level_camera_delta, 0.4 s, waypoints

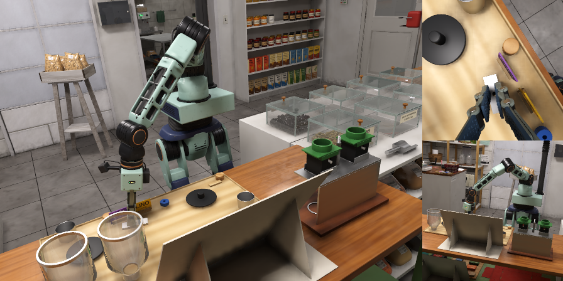R -295 611 827, -17 98 -5, -23 0 97, 12. Base. Camera 647, -3 41 91, 100 8 0

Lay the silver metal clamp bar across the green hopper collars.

R507486502500500500533 B500500500
